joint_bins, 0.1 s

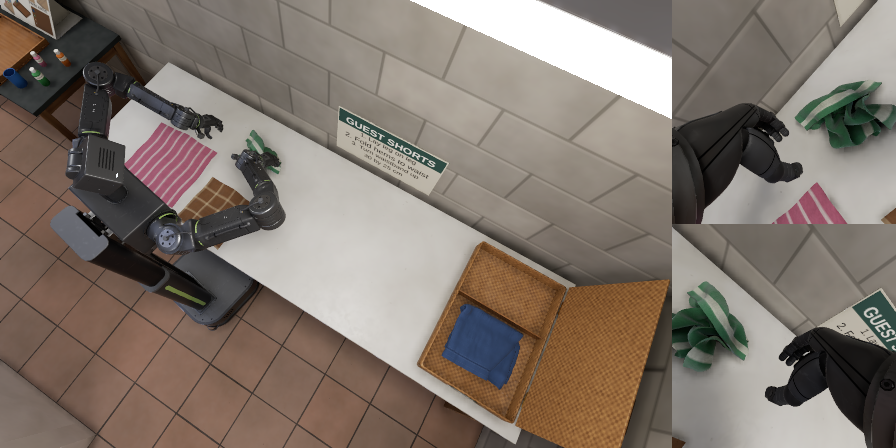R joints 108 39 -124 115 58 -55 83, 518 -126 214, -7 -1 -100, 99 10 -7, 40, tips 13 14 104, 18 66 105, 3 67 105, -10 67 102, -24 68 91. L joints 107 47 -121 123 54 -63 88, 489 154 218, -6 -1 -100, -100 0 6, 40, tips 13 -14 104, 18 -66 105, 4 -67 105, -11 -67 102, -23 -69 92. Torso joints 795. Base. Camera 112 -802 1583, 28 20 -94, 65 -76 3

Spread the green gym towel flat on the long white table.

121 122 128 122 119 127 136 111 128 128 128 128 127 128 128 127 128 128 127 128 128 127 128 124 122 124 116 123 138 127 110 128 124 128 128 129 128 128 129 128 128 129 128 128 129 128 128 128 128 128
